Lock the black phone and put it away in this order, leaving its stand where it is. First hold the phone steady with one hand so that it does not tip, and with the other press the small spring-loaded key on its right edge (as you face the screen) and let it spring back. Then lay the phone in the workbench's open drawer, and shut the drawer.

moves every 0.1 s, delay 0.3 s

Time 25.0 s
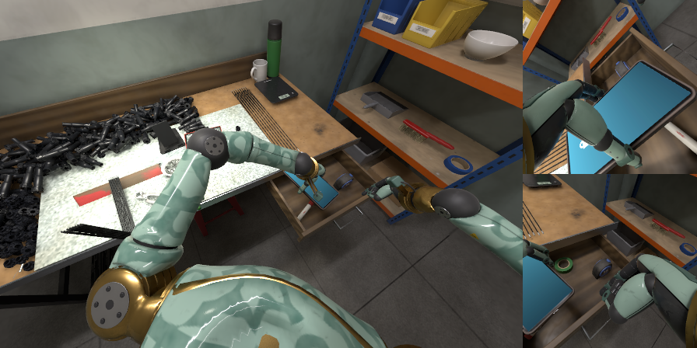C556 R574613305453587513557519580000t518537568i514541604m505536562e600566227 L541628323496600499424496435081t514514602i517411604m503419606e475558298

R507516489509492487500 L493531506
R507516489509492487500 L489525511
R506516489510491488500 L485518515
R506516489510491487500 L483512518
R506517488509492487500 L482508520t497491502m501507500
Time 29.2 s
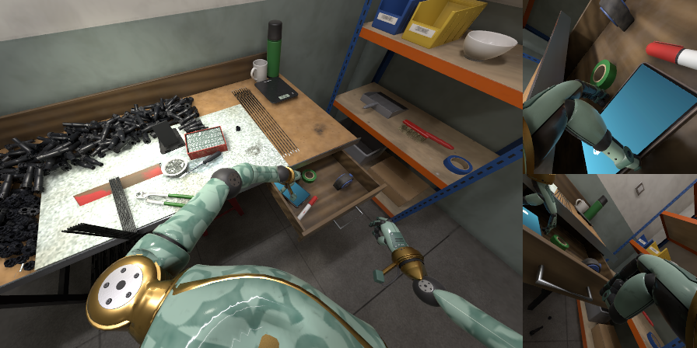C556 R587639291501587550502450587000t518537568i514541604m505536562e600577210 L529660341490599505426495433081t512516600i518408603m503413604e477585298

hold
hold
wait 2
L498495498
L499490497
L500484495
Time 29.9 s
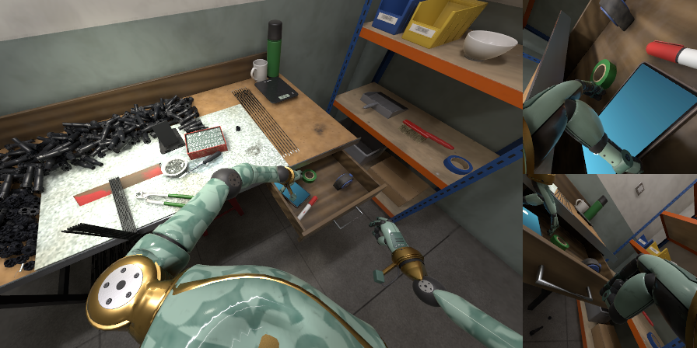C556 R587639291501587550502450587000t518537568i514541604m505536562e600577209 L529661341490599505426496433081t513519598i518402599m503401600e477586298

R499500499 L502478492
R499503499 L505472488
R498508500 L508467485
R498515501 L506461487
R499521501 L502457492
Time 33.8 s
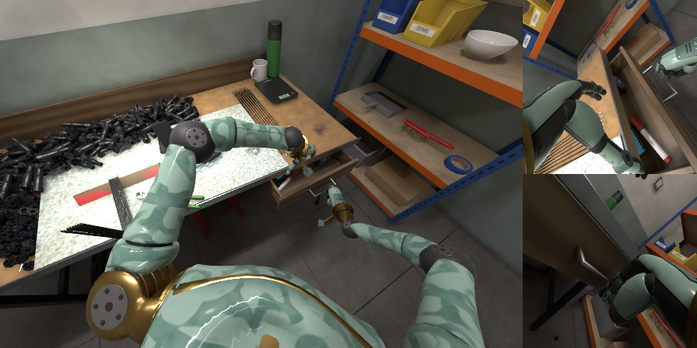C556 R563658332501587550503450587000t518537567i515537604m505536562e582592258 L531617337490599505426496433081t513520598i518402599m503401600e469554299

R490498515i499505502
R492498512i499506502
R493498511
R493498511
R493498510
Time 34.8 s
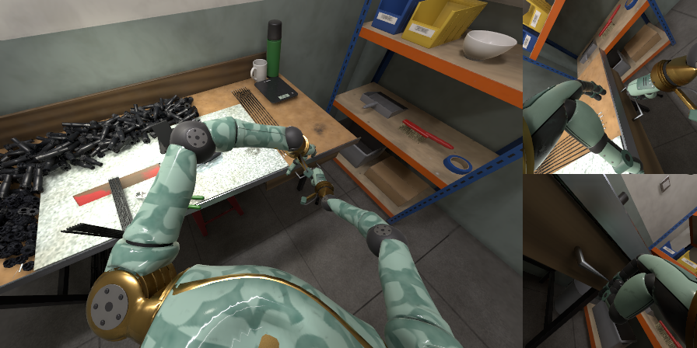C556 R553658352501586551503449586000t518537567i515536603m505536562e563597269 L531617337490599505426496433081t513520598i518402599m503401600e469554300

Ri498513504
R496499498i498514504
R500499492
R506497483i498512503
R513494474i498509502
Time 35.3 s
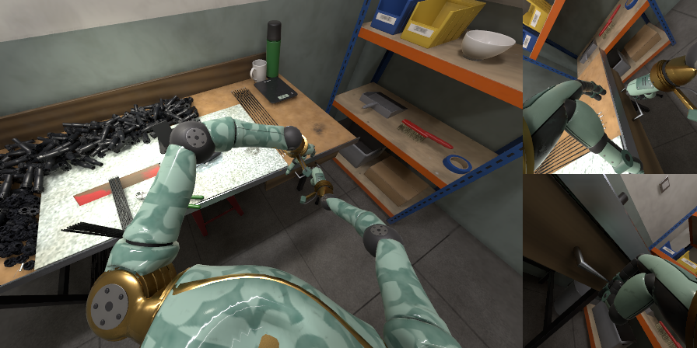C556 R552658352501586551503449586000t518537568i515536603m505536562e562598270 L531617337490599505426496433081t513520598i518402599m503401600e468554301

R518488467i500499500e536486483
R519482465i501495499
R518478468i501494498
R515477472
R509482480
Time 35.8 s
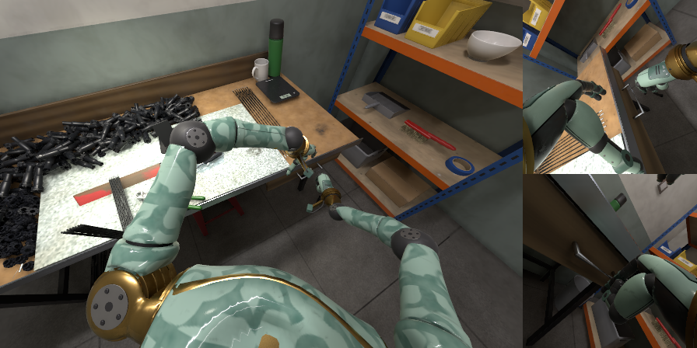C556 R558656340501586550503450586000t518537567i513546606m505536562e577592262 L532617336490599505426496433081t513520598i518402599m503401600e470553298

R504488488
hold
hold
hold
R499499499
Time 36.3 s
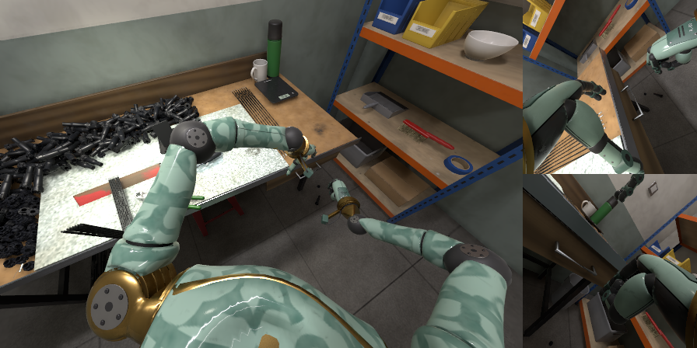C556 R564646329501586550503450586000t518537567i514540604m505536562e589583254 L531617336490599505426496433081t513520598i518402599m503401600e469554299

hold
hold
hold
hold
hold
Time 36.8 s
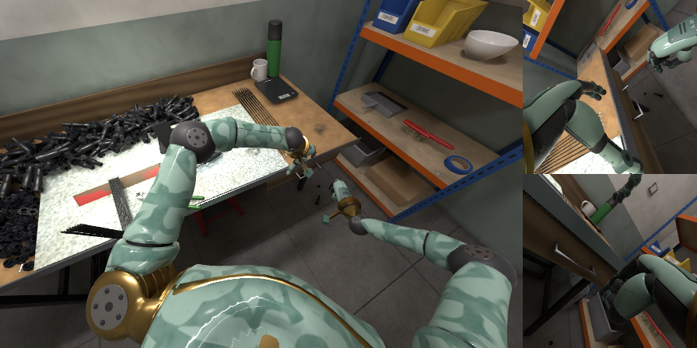C556 R564646329501586550503450586000t518537567i514540604m505536562e589582254 L531617336490599505426496433081t513520598i518402599m503401600e469554299

hold
hold
hold
hold
hold
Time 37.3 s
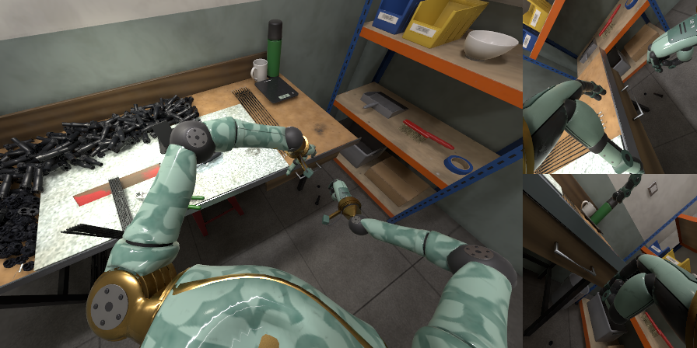C556 R564646329501586550503450586000t518537567i514540604m505536562e589582254 L531617336490599505426496433081t513520598i518402599m503401600e469554299

done
